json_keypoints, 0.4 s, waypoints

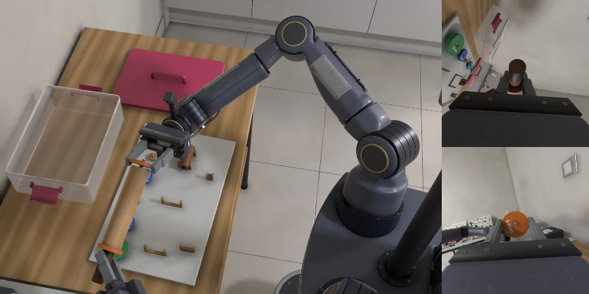R 572 15 268, 16 95 27, 98 -12 -15, 55. L 583 218 186, 71 -70 7, 25 36 90, 25. Base. Camera 203 624 1303, 17 -55 -81, -95 -30 0
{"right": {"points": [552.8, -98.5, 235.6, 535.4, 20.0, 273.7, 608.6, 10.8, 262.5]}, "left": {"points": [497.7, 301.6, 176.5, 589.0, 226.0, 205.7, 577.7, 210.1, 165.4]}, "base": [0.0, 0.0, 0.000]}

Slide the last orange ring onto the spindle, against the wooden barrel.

{"right": {"points": [552.3, -90.5, 223.9, 540.6, 25.1, 268.0, 604.3, 17.1, 257.9]}, "left": {"points": [498.1, 300.9, 176.6, 586.3, 220.9, 194.6, 581.2, 213.7, 176.7]}, "base": [0.0, 0.1, 0.000]}
